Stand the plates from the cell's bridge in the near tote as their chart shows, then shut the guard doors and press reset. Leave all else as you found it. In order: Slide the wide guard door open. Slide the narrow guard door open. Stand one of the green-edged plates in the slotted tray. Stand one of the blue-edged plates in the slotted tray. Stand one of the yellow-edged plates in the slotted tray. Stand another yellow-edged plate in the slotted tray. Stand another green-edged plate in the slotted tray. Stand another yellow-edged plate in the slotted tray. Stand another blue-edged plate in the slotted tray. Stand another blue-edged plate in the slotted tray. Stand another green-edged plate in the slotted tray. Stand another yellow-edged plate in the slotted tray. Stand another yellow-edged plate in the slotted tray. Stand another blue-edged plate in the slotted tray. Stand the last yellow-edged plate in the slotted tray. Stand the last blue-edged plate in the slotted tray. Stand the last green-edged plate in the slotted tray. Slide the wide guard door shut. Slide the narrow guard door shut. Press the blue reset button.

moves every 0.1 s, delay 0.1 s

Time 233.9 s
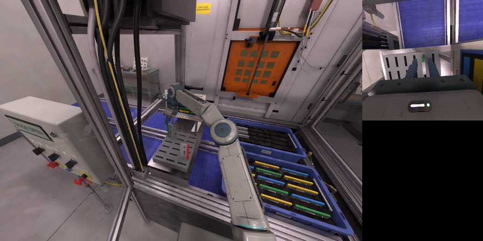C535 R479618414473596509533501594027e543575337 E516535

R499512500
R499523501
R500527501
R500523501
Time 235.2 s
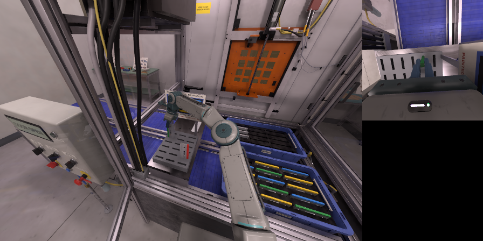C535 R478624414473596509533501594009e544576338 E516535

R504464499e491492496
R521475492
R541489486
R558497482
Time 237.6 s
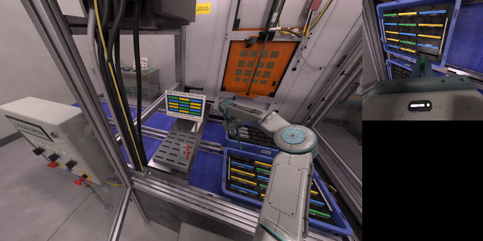C535 R593634390545587479412547505009e594569319 E516535

R531523500469468494500e480510518
R530522501468470495500e482515519
R529522502467471495500e483518519
R530523502466471494500e486520518
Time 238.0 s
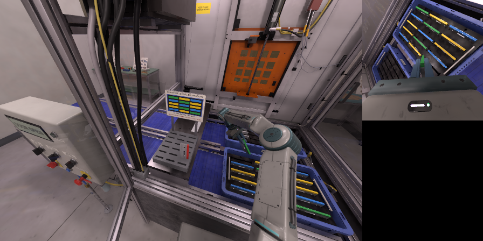C535 R607643390563571468426540445009e588574326 E516535

R528524503466472494500
R527530503468474495500
R525536502473477496500
R518537501483485497500
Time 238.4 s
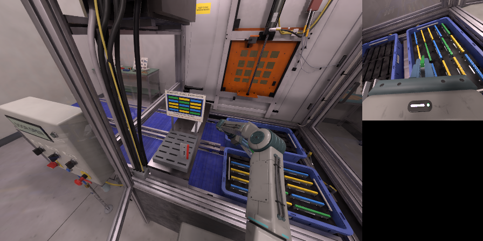C535 R619656391580550467458509410009e584584333 E516535

R508532500493493499500
R502520500
hold
hold
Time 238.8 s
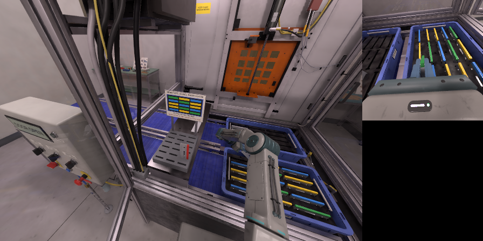C535 R622667391584545471467500406009e584591335 E516535

hold
hold
R500505500e503506500
R499511500500500501500
R494513502502500506500
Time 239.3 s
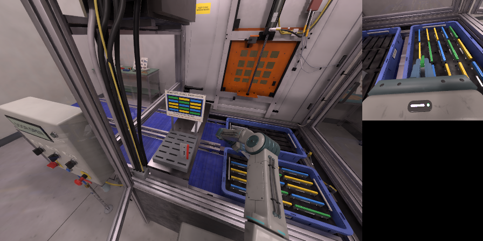C535 R622667391584546471467500406009e585592336 E516535

R486511505504500511500
R480515506505500516500
R478520507506500520500
R479523507507500521500
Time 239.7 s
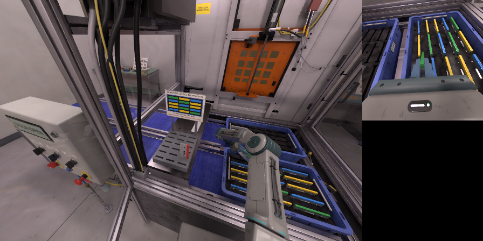C535 R617673393576559473467500406009e587592335 E516535

R480524506507500522500e519502491
R481525506507500522500e521504490
R482527506507500522500e523507489
R486523505506500520500e521508490
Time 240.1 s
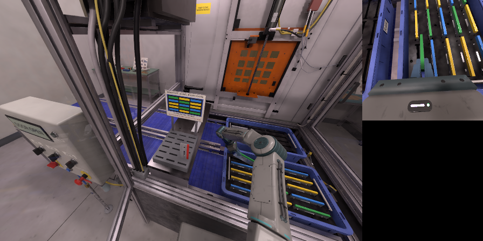C535 R609680396561577479467500406010e591593333 E516535

R489520503505500516500
R493514502504500511500
R497506501502500504500
R500499503498500495500
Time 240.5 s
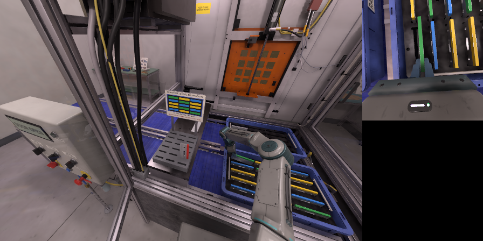C535 R605687397544588484467500406008e597596330 E516535

R500497506496500488500
R502496513496500489500
R504497517498500493500
R505499513499500496500
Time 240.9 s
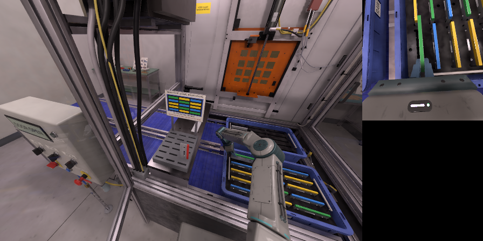C535 R606686401555581480467499406009e588600336 E516535

R502500507
hold
R500499500500500499500
hold
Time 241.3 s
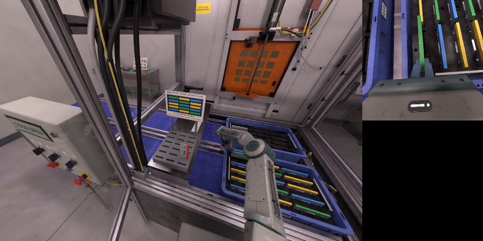C535 R606687404557580480467500406009e586602337 E516535

R500499500
hold
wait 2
R501501496499500499500
R502504494
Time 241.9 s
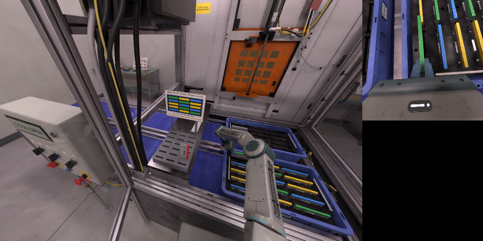C535 R606687404557580480467500406009e586602337 E516535

R502507495499499499500
R500508498
R497506500
R496504501
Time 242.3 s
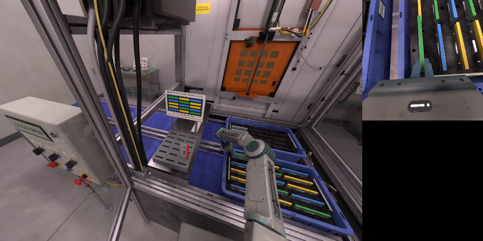C535 R607690402558579479468499405009e587603337 E516535

R498505500500500501500
R501508500501500503500
R502514499501500504500
R502519499501500504500e510512496
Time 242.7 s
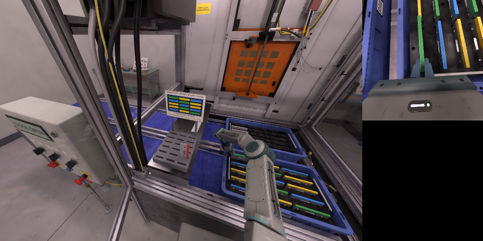C535 R606691403555581480468499405009e587604338 E516535

R501520499500500503500e508513497
Re503510499
R498516500
hold
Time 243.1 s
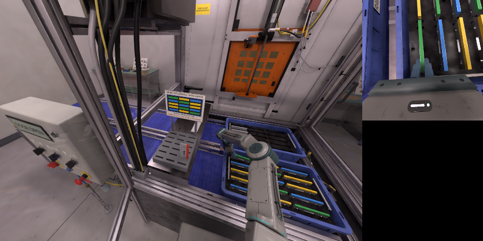C535 R607692403553583481467500406009e590605337 E516535

R498513500499500500500
R497498500499500498500
R497481501498500496500
R499468501498500496500
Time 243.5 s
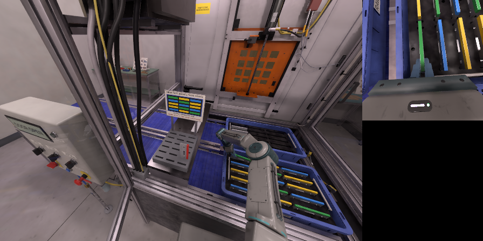C535 R606691402554582480467499406009e589604335 E516535

R501466499499500496500
R502480499
R501493500499500499500
hold
